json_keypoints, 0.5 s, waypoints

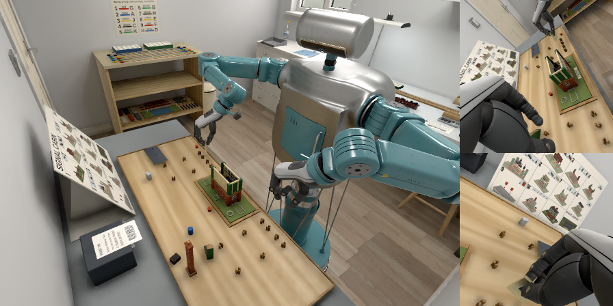R 458 -190 126, 2 2 -100, 92 -40 2, 0, tips 15 38 124, 21 54 125, 4 53 125. L 482 264 232, 0 0 -100, -35 94 0, 12, tips 15 -27 125, 15 -66 126, 7 -43 74. Base. Camera 844 542 680, -46 -66 -59, -84 54 4
{"right": {"points": [454.6, -192.2, 245.5, 448.4, -186.1, 125.4, 466.7, -194.1, 125.7], "thumb": [15.2, 38.4, 124.0], "index": [20.5, 53.5, 125.1], "middle": [4.0, 53.2, 125.3]}, "left": {"points": [481.0, 263.7, 352.4, 475.9, 278.8, 232.4, 487.1, 248.6, 232.5], "thumb": [14.8, -27.4, 124.6], "index": [15.3, -65.9, 125.8], "middle": [6.5, -43.5, 74.3]}, "base": [0.0, 0.0, 0.000]}

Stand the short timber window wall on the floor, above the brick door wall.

{"right": {"points": [462.1, -114.8, 286.9, 465.1, -105.3, 166.9, 475.9, -122.1, 167.5], "thumb": [15.8, 46.4, 121.2], "index": [20.6, 49.0, 123.3], "middle": [4.2, 50.3, 124.1]}, "left": {"points": [480.6, 263.8, 352.2, 475.7, 278.8, 232.2, 486.9, 248.6, 232.3], "thumb": [14.9, -27.4, 124.6], "index": [15.3, -66.1, 125.8], "middle": [6.4, -43.6, 73.8]}}
